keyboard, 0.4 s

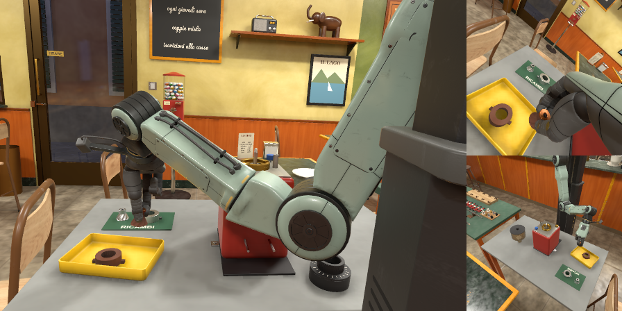R -200 284 671, 0 100 0, -13 0 99, 13, tips 19 40 148, 31 71 150, 8 71 150, -13 52 68. Camera 418, 1 21 98, 100 -5 0

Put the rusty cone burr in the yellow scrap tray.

> f34 x12
